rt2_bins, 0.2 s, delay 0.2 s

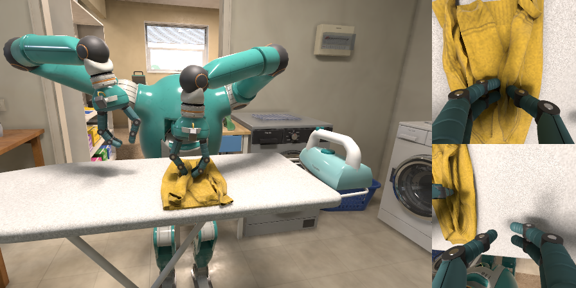R 428 -196 986, 1 23 -97, -6 -97 -23, 20, tips 0 -19 145, 12 18 146, -12 18 146. L 513 -26 917, -1 -6 -100, -14 -99 6, 9, tips 0 12 145, 12 -14 146, -12 -13 147. Camera 1115 -94 1165, -94 22 -28, 22 98 2

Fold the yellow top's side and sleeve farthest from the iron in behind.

0 128 128 128 128 128 128 214 128 128 128 128 128 128 128 128 128 128 127 128 128 128 128 255 128 126 128 128 130 128 128 130 128
